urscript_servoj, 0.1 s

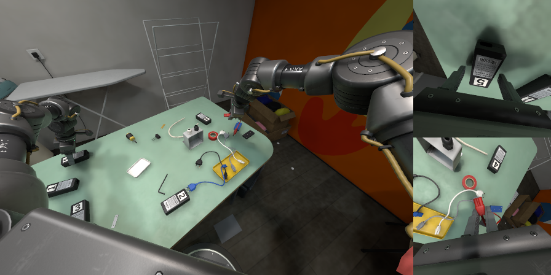R joints 111 -6 -126 66 -42 14 -109, 695 38 196, 38 23 -89, 90 14 42, 14. L joints 90 61 -135 41 -70 14 -149, 372 796 31, -26 26 -93, -70 -72 0, 74. Torso joints 766. Base. Head 14 46. Camera 129 21 613, 67 17 -72, 24 -97 0
servoj([1.9298, -0.0983, -2.2018, 1.1501, -0.7334, 0.2487, -1.9089]) # right
rq_move(222) # right
servoj([1.5788, 1.0605, -2.3558, 0.7217, -1.2204, 0.2381, -2.6015]) # left
rq_move(84) # left
set_torso([0.766])
set_base([0.000, 0.000, 0.0000])
set_head([0.2437, 0.8013])

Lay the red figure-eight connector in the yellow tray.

servoj([1.9098, -0.1040, -2.2067, 1.1807, -0.7840, 0.2840, -2.0449]) # right
rq_move(238) # right
servoj([1.7753, 1.1867, -2.3179, 0.9156, -1.2825, 0.1214, -2.5963]) # left
set_base([0.000, 0.000, -0.0001])
set_head([0.2418, 0.8015])
